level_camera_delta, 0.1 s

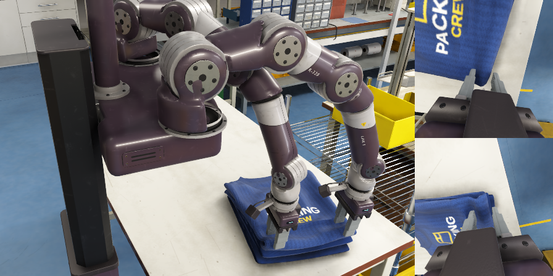R 389 749 851, -4 99 11, 28 12 -95, 38. L 194 748 799, -2 99 11, 28 11 -95, 38. Base. Camera 1637, 1 49 87, 100 -2 0

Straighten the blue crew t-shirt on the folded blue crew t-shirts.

R502487495496500499500 L501487494496500499500 B500500500
